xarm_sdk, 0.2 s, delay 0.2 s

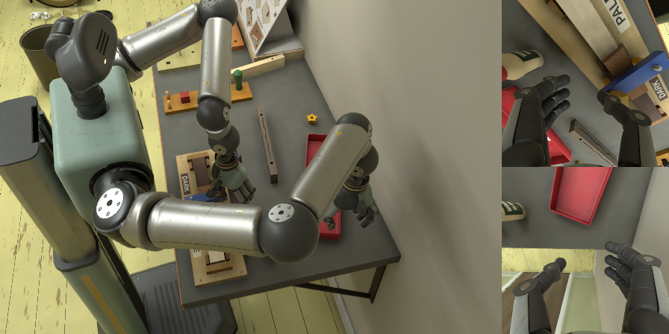R 561 -272 161, 0 1 -100, 100 -1 0, 60, tips 0 -39 145, 23 38 147, 0 38 147, -23 38 147. L 319 -70 109, 0 0 -100, -63 78 0, 41, tips 0 27 144, 23 -31 146, 0 -32 147, -23 -31 146. Base. Camera 176 -827 1132, 17 63 -76, 95 -31 -5
right.set_servo_cartesian([560.7, -272.2, 160.8, -179.7, -0.8, 89.5])
right.set_gripper_position(402)
right.move_thumb(0.0, -39.4, 144.9)
right.move_index(23.0, 37.5, 146.8)
right.move_middle(0.0, 37.9, 146.5)
right.move_ring(-23.0, 38.0, 146.6)
left.set_servo_cartesian([319.4, -70.0, 109.3, -179.9, 0.0, -140.9])
left.set_gripper_position(279)
left.move_thumb(0.0, 27.1, 143.7)
left.move_index(23.0, -31.1, 146.4)
left.move_middle(0.0, -31.9, 146.8)
left.move_ring(-23.0, -31.4, 146.4)
base.move(0.0, 0.0, 0.0)

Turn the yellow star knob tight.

right.set_servo_cartesian([561.2, -270.5, 160.8, -179.7, -0.8, 89.5])
right.set_gripper_position(408)
right.move_thumb(0.0, -40.3, 144.9)
right.move_middle(0.0, 38.4, 146.5)
right.move_ring(-23.0, 38.4, 146.6)
left.set_servo_cartesian([296.7, -47.3, 107.9, -179.8, -0.2, -140.4])
left.set_gripper_position(316)
left.move_thumb(0.0, 33.7, 144.7)
left.move_index(23.0, -30.9, 146.5)
left.move_middle(0.0, -31.5, 146.8)
left.move_ring(-23.0, -31.8, 146.3)
base.move(-0.5, -0.3, 0.0)
